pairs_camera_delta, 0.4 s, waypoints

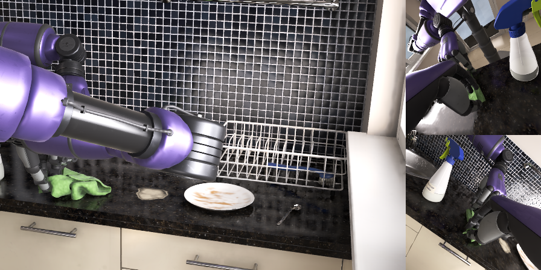R -434 126 1545, 0 84 54, 16 -53 83, 0, tips 26 67 218, 43 90 220, 11 93 220, -18 75 98, -39 74 89. L -436 61 1699, -3 96 28, -12 -28 95, 40, tips 26 -49 217, 41 -115 219, 11 -115 219, -17 -70 116, -38 -69 104. Camera 614, 4 -96 -27

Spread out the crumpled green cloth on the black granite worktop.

R: position x=+1 y=+1 z=+0 rotation rx=-0.7 ry=-0.1 rz=+0.0 thumb thumb_x=+3 thumb_y=+25 thumb_z=-9 index index_x=-4 index_y=-12 index_z=-5 middle middle_x=-1 middle_y=-11 middle_z=-5 ring ring_x=-1 ring_y=+0 ring_z=+0 little little_x=+1 little_y=+0 little_z=+0 | L: position x=-1 y=+37 z=-12 rotation rx=-0.3 ry=+0.1 rz=+0.3 grip=-1 thumb thumb_x=+0 thumb_y=+0 thumb_z=+0 middle middle_x=+0 middle_y=+0 middle_z=+0 ring ring_x=+0 ring_y=+0 ring_z=-1 little little_x=+1 little_y=+0 little_z=-1
